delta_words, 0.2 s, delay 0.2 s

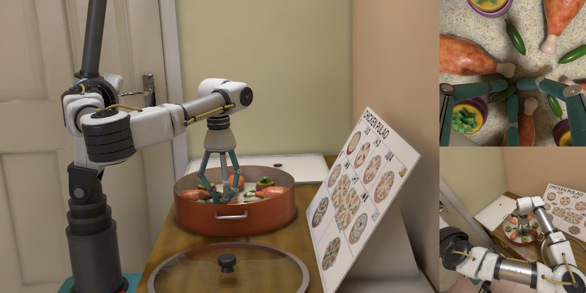R -23 504 1341, 0 100 0, 94 0 -34, 15, tips 0 -15 199, 12 6 199, -12 7 200. Base. Camera 549, -2 25 97, 100 7 0

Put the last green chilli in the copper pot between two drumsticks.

R left 1 up 5 open 3t500499500i501501500m499501500 B500500500
